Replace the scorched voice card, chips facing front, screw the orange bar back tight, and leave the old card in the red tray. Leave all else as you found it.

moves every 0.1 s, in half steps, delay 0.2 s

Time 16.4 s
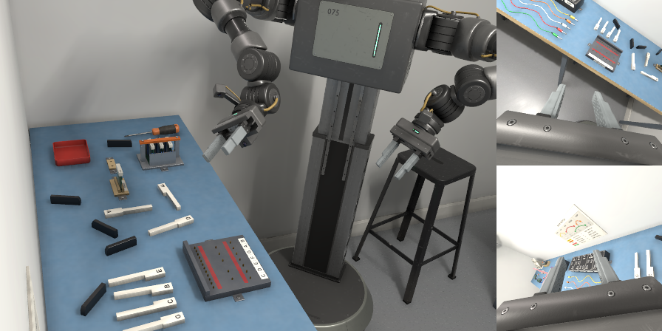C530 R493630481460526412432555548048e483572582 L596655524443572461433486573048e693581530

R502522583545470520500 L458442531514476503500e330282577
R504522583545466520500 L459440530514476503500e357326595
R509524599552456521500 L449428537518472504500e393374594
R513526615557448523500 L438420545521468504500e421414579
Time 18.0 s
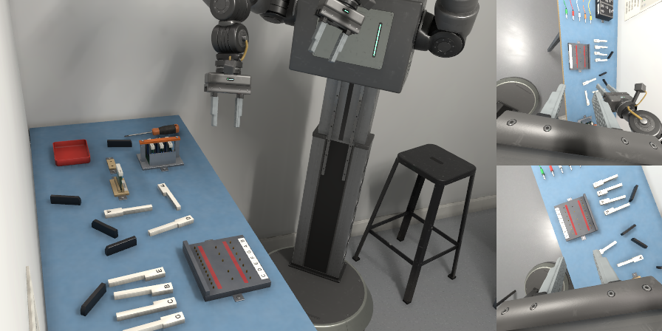C530 R496645544502591459404491475048e457555612 L551597555467586461409460490048e629508576

hold
hold
hold
B504500500
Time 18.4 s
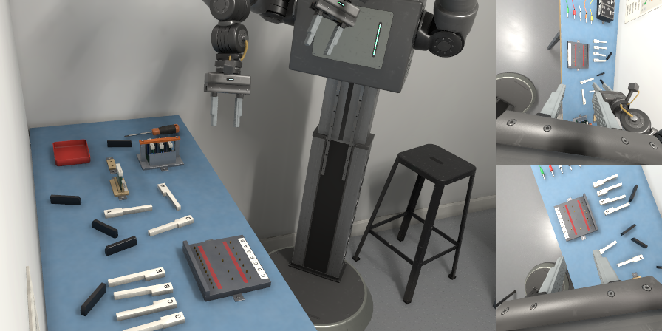C530 R496645543502591459404491475048e457555612 L548595556468586461410459486048e628508576

B513500499
L500500497 B525500499
B537500498
R496508487 B546500498
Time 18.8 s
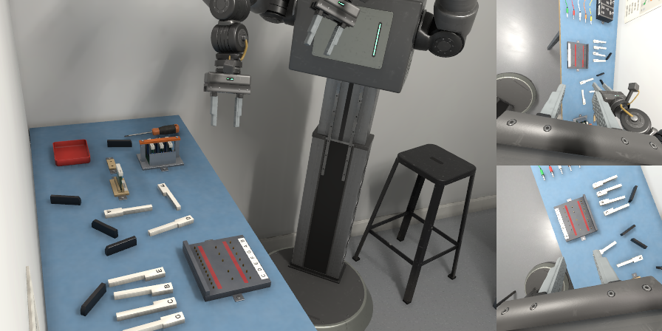C530 R496645543502591459404491475048e456555610 L548594556467586460410459486048e627508574

L494504486501500499500 B554500498
L497502494 B561500497
B565500497
B567500496
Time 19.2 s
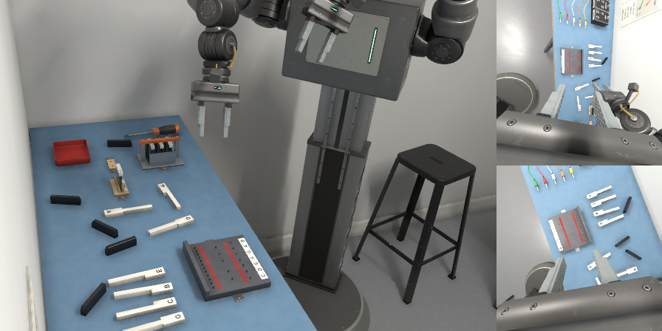C530 R488645525502591459403491476048e449555594 L540594537467586461410459486048e619508557

B567500497
B566500497
B563500497
B557500497
